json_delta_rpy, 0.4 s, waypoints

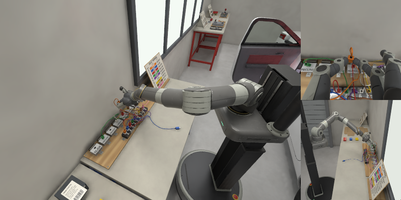R 789 -173 225, 68 -37 -64, -41 -91 9, 11, tips 0 -19 176, 30 94 177, 0 15 177, -30 94 177. Base. Camera 528 639 951, 4 -76 -65, -100 -4 -1

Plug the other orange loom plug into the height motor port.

{"arm": {"position": {"x": 43.2, "y": 72.8, "z": -36.6}, "rotation": {"roll": 0.4, "pitch": -0.2, "yaw": -1.0}, "grip": 0.00, "thumb": {"thumb_x": 0.0, "thumb_y": 7.1, "thumb_z": -2.9}, "index": {"index_x": 0.0, "index_y": -0.3, "index_z": 0.0}, "middle": {"middle_x": 0.0, "middle_y": -9.8, "middle_z": -3.8}, "ring": {"ring_x": 0.0, "ring_y": -0.6, "ring_z": 0.3}}}
